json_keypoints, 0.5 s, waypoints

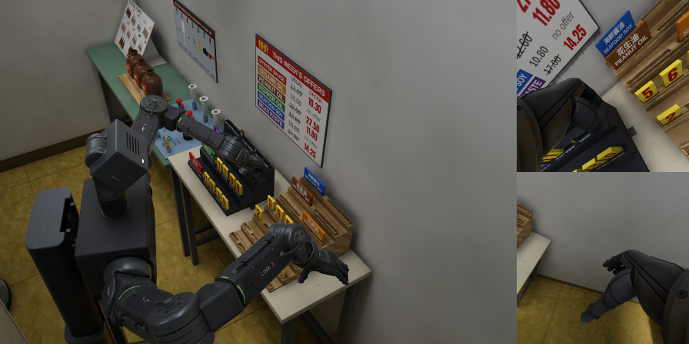R 528 -226 406, 0 0 -100, 100 0 0, 81, tips 13 -10 103, 18 89 104, 3 90 105, -11 90 102, -24 88 86. L 479 380 183, 0 1 -100, -93 -36 0, 10, tips 13 -23 105, 13 -56 105, 5 -37 62, -8 -34 55, -18 -33 50. Base. Camera 251 -849 1344, 14 73 -67, 98 -19 0
{"right": {"points": [527.9, -226.1, 525.6, 477.6, -226.2, 405.7, 578.2, -226.1, 405.6], "thumb": [12.5, -10.3, 103.3], "index": [17.7, 89.0, 104.3], "middle": [3.3, 89.6, 105.3], "ring": [-10.5, 89.9, 102.2], "little": [-23.7, 87.8, 85.8]}, "left": {"points": [479.0, 379.2, 303.1, 464.6, 374.5, 183.1, 493.0, 385.3, 183.1], "thumb": [12.6, -23.1, 104.6], "index": [12.9, -55.6, 105.5], "middle": [5.4, -36.6, 62.0], "ring": [-8.2, -33.7, 55.2], "little": [-17.9, -33.0, 50.0]}, "base": [0.0, 0.0, 0.000]}

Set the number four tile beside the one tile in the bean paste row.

{"right": {"points": [528.2, -227.1, 525.6, 477.7, -226.9, 405.6, 578.3, -226.9, 405.5]}, "left": {"points": [524.7, 177.6, 279.5, 510.5, 172.5, 159.5, 538.8, 182.8, 159.5], "thumb": [12.7, -23.3, 104.6], "index": [12.3, -55.1, 105.5], "middle": [5.4, -36.6, 61.9], "little": [-17.7, -33.0, 50.1]}, "base": [-0.1, 0.1, 0.000]}
